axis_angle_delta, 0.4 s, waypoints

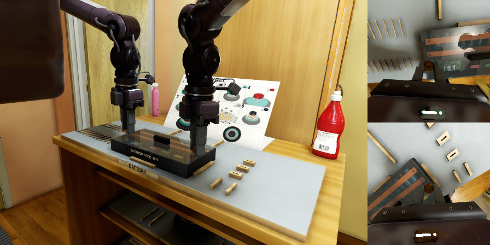R 424 -129 73, 0 0 -100, -54 -84 0, 23. L 421 122 73, 0 0 -100, -18 -98 0, 23. Base. Camera -24 -410 280, 78 57 -26, 59 -80 3

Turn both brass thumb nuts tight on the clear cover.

right position: 0.0 -0.1 -0.3; rotation: 0.00 0.00 -1.00 51.1; gripper: 0.0
left position: 0.0 0.1 -0.1; rotation: 0.01 0.00 -1.00 50.9; gripper: 0.0
base: 0.0 0.0 0.0
